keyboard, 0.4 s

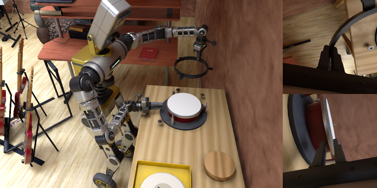R 89 990 1015, 100 2 3, 2 -100 1, 18. L 373 871 1360, 0 100 0, -61 0 -79, 7. Base. Camera 1060, -2 66 75, 100 3 0

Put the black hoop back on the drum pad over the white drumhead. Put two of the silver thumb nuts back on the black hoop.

R> a6 r29 s14 k10 q10 j15 L> x7
